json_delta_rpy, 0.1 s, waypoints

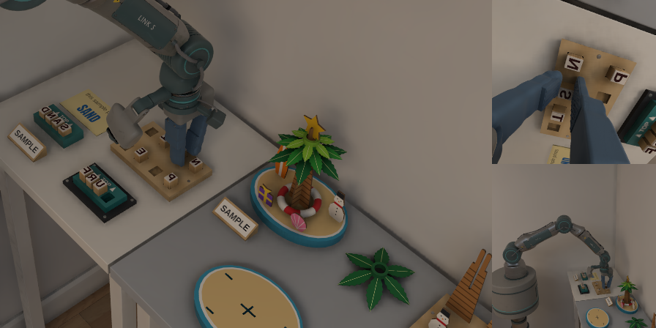R 668 -86 849, 1 0 -100, -100 3 -1, 18. Camera -76 -844 1928, 54 44 -71, 69 -72 9

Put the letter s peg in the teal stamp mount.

{"arm": {"position": {"x": -0.6, "y": -0.6, "z": 27.9}, "rotation": {"roll": 0.0, "pitch": 0.0, "yaw": -0.3}, "grip": 0.00}}
